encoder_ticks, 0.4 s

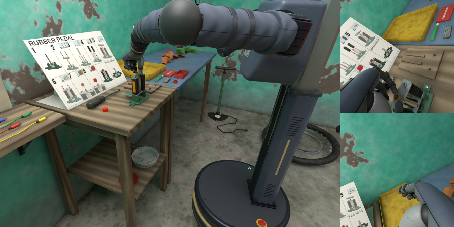R joints 27 52 0 139 35 -90 103, 511 -286 1089, 65 50 -57, 64 -76 7, 96, tips 15 -12 123, 21 106 124, 4 106 125, -13 107 122, -28 104 102. L joints 97 38 -103 99 84 -45 18, 572 74 916, 0 0 -100, -68 73 1, 7, tips 18 -31 107, 18 -61 108, 6 -44 63, -10 -42 56, -22 -42 51. Torso joints 631. Base. Camera 271 870 1190, 16 -86 -48, -98 -20 3
2360,2645,2043,3634,2451,1026,3219,96,15,-12,123,21,106,124,4,106,125,-13,107,122,-28,104,102,3151,2482,879,3170,2998,1531,2251,7,18,-31,107,18,-61,108,6,-44,63,-10,-42,56,-22,-42,51,631,0,0,2048

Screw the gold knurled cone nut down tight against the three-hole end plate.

2362,2645,2043,3634,2453,1025,3219,96,15,-12,123,21,106,124,4,106,125,-13,107,122,-28,104,102,3161,2423,876,3249,2715,1301,2885,6,18,-32,107,18,-61,108,6,-44,63,-10,-42,56,-22,-42,51,630,0,0,2048
